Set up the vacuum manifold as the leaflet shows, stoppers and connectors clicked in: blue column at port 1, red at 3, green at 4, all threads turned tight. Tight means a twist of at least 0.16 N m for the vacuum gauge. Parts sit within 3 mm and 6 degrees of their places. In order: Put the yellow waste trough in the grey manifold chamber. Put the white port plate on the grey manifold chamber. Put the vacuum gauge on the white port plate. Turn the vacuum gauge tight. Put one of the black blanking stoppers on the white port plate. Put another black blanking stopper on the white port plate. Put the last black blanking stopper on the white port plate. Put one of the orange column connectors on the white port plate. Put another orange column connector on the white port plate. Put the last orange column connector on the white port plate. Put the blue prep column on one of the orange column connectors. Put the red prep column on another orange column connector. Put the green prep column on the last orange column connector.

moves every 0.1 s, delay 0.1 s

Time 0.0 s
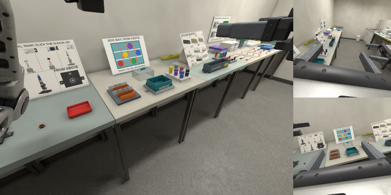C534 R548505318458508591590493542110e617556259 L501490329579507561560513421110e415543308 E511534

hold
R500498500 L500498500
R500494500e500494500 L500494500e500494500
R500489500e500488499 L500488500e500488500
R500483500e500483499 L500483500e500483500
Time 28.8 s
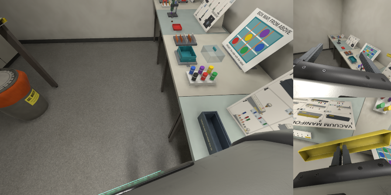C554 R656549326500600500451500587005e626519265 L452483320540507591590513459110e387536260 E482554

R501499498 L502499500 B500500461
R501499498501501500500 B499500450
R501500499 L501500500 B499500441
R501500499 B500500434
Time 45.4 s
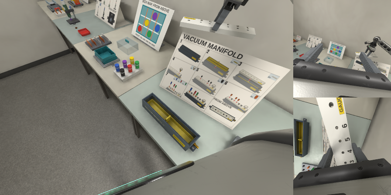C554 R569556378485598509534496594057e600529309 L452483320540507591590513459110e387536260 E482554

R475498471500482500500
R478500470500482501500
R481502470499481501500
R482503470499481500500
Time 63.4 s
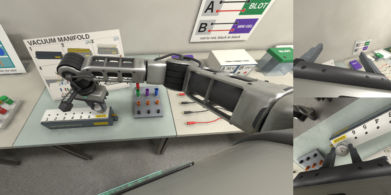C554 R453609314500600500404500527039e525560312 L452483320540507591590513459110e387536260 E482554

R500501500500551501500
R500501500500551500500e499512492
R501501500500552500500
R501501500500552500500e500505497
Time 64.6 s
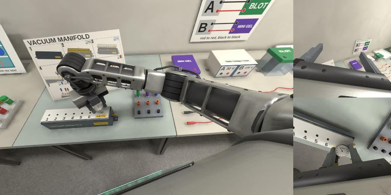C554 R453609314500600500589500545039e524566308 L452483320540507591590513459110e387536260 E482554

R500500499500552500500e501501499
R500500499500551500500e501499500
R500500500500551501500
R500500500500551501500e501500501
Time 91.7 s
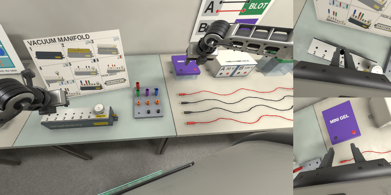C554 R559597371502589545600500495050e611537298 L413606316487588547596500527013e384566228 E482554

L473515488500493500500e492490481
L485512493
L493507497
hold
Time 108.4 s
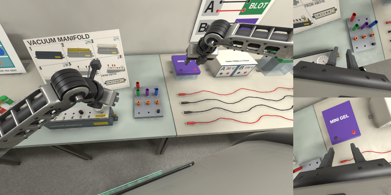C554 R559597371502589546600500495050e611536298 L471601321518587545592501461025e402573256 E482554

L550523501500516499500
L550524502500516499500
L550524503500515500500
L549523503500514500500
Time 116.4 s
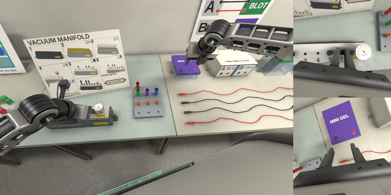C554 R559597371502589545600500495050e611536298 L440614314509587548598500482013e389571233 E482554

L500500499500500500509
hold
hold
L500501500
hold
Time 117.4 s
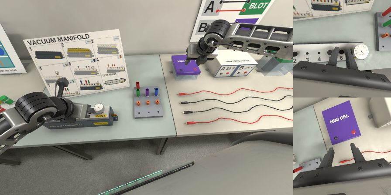C554 R559597371502589545600500495050e611536298 L440609314509587548598500482022e388569235 E482554

L515475509500502500500
L531483517500505500503
L543492523500508500500
L549501524500511500500
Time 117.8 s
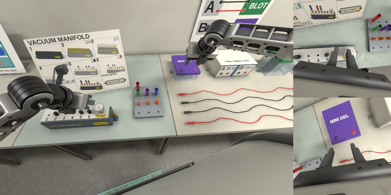C554 R559597371502589546600500495050e611536298 L447600318510587548598500479025e391570243 E482554

L550511521500513500500
L549519518501513500500
L547525516501511499500
L545530514501509499503
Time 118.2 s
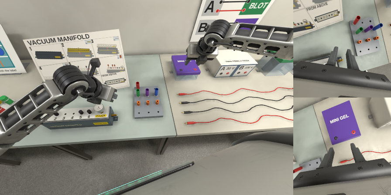C554 R559597371502589546600500495050e611536298 L471605328520587545591500460025e408575260 E482554

L543532511501507500500
L540531510501506500500
L530525507500504499500
L519518504500503499500
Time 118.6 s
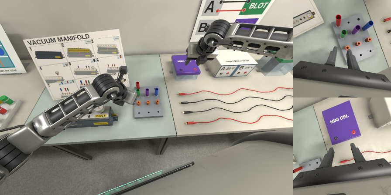C554 R559597371502589545600500495050e611536298 L489618333524587543587500450028e421579265 E482554

L509509502
L503503501
hold
hold
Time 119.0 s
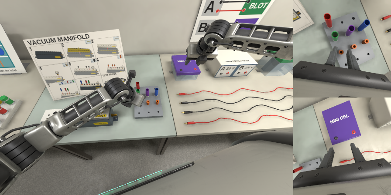C554 R559597371502589545600500495050e611536298 L493622334526587543586500449028e423580265 E482554

L500507500
L500514500500500500496
L500517500
L500515500
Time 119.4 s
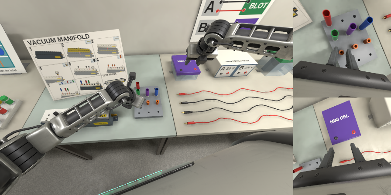C554 R559597371502589545600500495050e611536298 L493625334526587543586500449024e423581264 E482554

hold
L500502500
hold
L499500500500500500476
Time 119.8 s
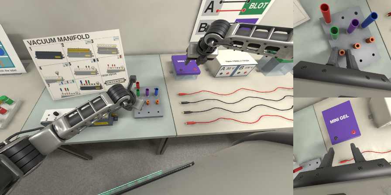C554 R559597371502589545600500495050e611536298 L493629334526587543586500449024e424582263 E482554

hold
L500500500
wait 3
L500489500
L497478500500499500500
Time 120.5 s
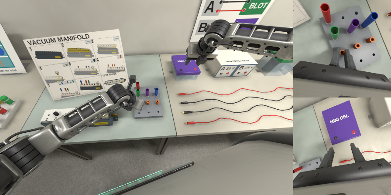C554 R559597371502589545600500495050e611536298 L493628334526587543586500449015e423581264 E482554

L482477502500497500500
L466481504500495500500
L455481506500491500500
L451480506500488500500
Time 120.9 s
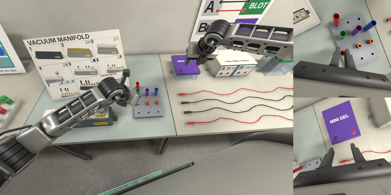C554 R559597371502589545600500495050e611536298 L483619335523587544589500454015e415578262 E482554

L449480504500487500500
L448481501500486501500
L448481498499484501500
L449481495499483500500
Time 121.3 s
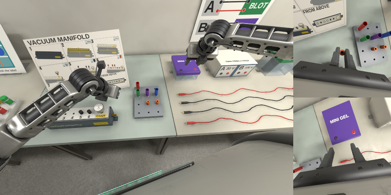C554 R559597371502589545600500495050e611536298 L463611336515587548595500470015e406575258 E482554

L449482492500484500500
L448484489500484500500
L448486486500484500500
L449490483500484500500
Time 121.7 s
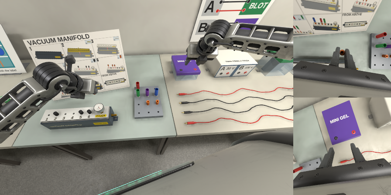C554 R559597371502589545600500495050e611536298 L438602332502587550600500498015e393569247 E482554

L449495480500485501500
L450500478500486500500e479485467
L452506476500487500500
L454511474500489500500
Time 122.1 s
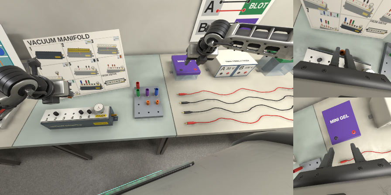C554 R559597371502589546600500495050e611536298 L418600325492587549598500517015e386566237 E482554

L457515474500491500500
L462516477500493500500
L475516484499496501500
L487514491
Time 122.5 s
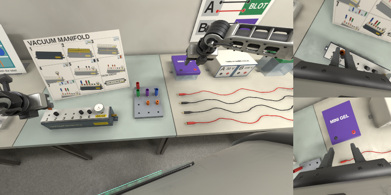C554 R559597371502589546600500495050e611537298 L398607313484587547595500532015e380559220 E482554

L495509497500500500500
L498503499
hold
hold
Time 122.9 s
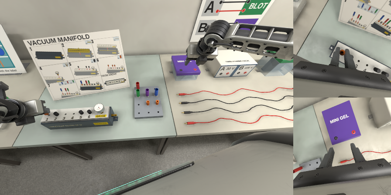C554 R559597371502589545600500495050e611537298 L396610312484587547595500532015e380559218 E482554

L500502500
L500504500
L500504500
L500503500
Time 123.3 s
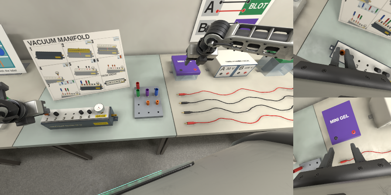C554 R559597371502589545600500495050e611537298 L396611312484587547595500532015e380559218 E482554

L500504500
L500505500
hold
hold
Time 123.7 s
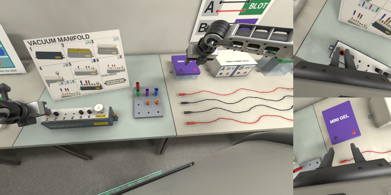C554 R559597371502589546600500495050e611537298 L396612312484587547595500532015e380559218 E482554

L500506500
L499510501
L499512502
L499514502
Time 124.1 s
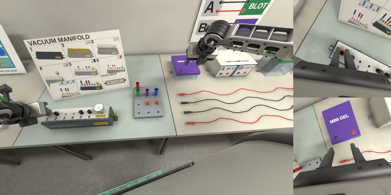C554 R559597372502589546600500495050e610537299 L396614312484586548595500532015e380560219 E482554

L499514502
L499510502
L499506501
L500502499
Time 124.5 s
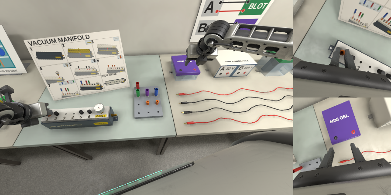C554 R559597372502589546600500495050e610537299 L395615312484586548595500532015e380561219 E482554

L500499499
L500497499
hold
L500497500
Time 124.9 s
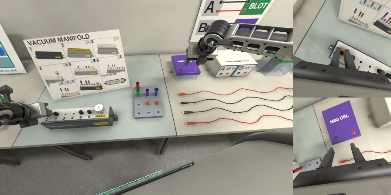C554 R559597371502589545600500495050e611537298 L396614312484587547595500532015e380560218 E482554

hold
hold
L500500500
L500501500
L500502500
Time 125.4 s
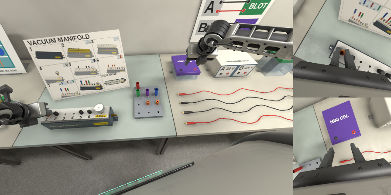C554 R559597371502589546600500495050e611537298 L396614312484587547595500532015e380560218 E482554

L500501500500500500510
L500500500500500500508
hold
hold
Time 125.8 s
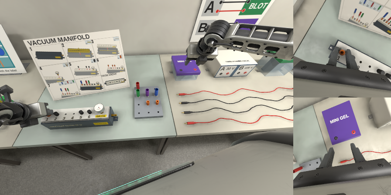C554 R559597371502589546600500495050e611537298 L396614312484587547595500532023e380560218 E482554

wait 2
L500493500
L500485500
L500480500
L503479500
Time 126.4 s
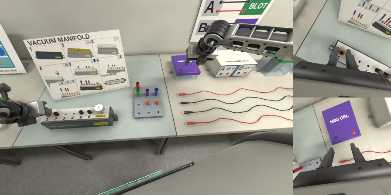C554 R559597371502589545600500495050e611537298 L396610312484587547595500532023e379558218 E482554

L519483506500502500500
L537490512500505500500
L549494515500508500500
L553494516500511500500
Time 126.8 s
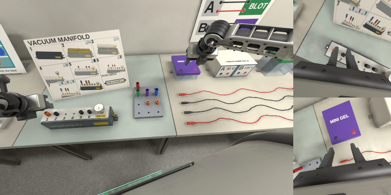C554 R559597371502589546600500495050e611537298 L404604314486587548596500529023e381561223 E482554

L555494516500512500500
L556495516500513500503
L556496516500513500500e519511536
L555497515500514500500
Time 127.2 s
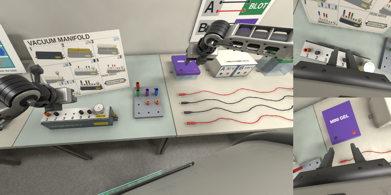C554 R559597371502589545600500495050e611537298 L431602322496587549600500509026e390570241 E482554

L556499514500515500500
L557503512500516500500
L556508511500517500500
L555513509500518500503
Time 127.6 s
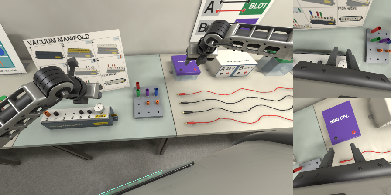C554 R559597371502589545600500495050e611536298 L455602327507587549599500486026e402573255 E482554

L554517508500518499500
L553520508500517499500
L552522508500516500500
L552523507501516500500
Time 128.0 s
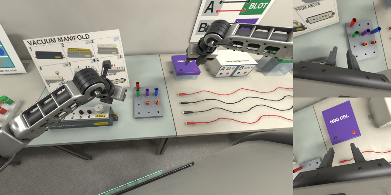C554 R559597371502589546600500495050e611536298 L479610331519587545592500461029e414576264 E482554

L551523507501514499500
L547522506500511499500
L536518505500507500500
L524512503500504500500
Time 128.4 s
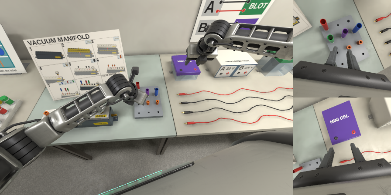C554 R559597371502589545600500495050e611536298 L500619334528587541583500444029e428578269 E482554

L511506501
hold
L500500500
hold
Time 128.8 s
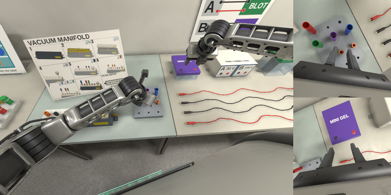C554 R559597371502589546600500495050e611537298 L505622334529587540581500442029e431579270 E482554

L500501500
L500507500
L500514501500500500495
L500516500
L500514500
